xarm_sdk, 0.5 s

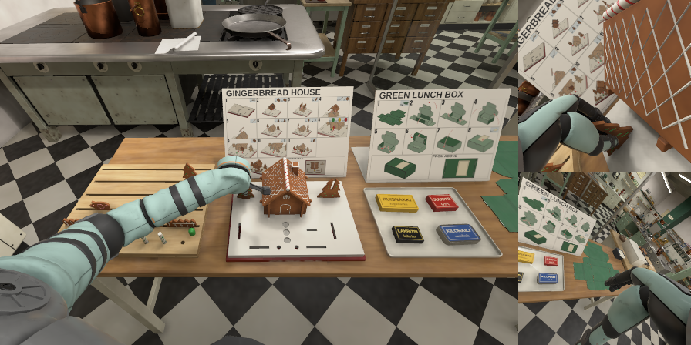R 395 -385 1277, -1 0 -100, 91 -42 -1, 81, tips 13 -10 103, 18 89 104, 3 90 105. L 526 258 909, 3 2 -100, -95 -32 -3, 1, tips 12 -31 104, 18 -45 105, 3 -45 106. Base. Camera 85 30 1487, 65 27 -71, 37 -93 -1
right.set_servo_cartesian([395.3, -385.0, 1276.7, -179.5, 0.0, 64.9])
right.set_gripper_position(850)
right.move_thumb(12.7, -10.4, 103.3)
right.move_index(17.8, 89.0, 104.3)
right.move_middle(3.4, 89.6, 105.3)
left.set_servo_cartesian([525.6, 257.7, 909.1, -178.2, 0.6, -71.4])
left.set_gripper_position(15)
left.move_thumb(12.2, -30.9, 104.4)
left.move_index(17.9, -45.3, 105.1)
left.move_middle(2.8, -44.6, 105.5)
base.move(0.0, 0.0, 0.0)

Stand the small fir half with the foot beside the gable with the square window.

right.set_servo_cartesian([395.3, -384.8, 1276.8, -179.6, 0.1, 64.9])
right.move_thumb(12.6, -10.3, 103.3)
left.set_servo_cartesian([525.6, 258.1, 904.8, -178.2, 0.5, -71.4])
left.set_gripper_position(0)
left.move_thumb(12.2, -35.4, 103.4)
left.move_index(17.9, -42.8, 104.6)
left.move_middle(3.3, -43.1, 105.0)
base.move(-0.1, 0.1, 0.0)
